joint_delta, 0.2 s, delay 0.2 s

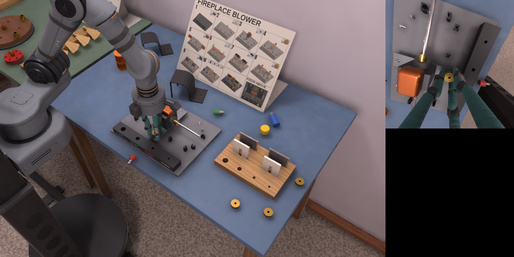R joints -15 80 28 120 -9 37 135, 344 -248 41, 0 1 -100, -50 -86 -1, 25. Torso joints 683. Base. Camera -144 -841 940, 49 43 -76, 62 -78 -3

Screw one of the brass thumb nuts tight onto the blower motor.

R498501501499499501527491 B500500500
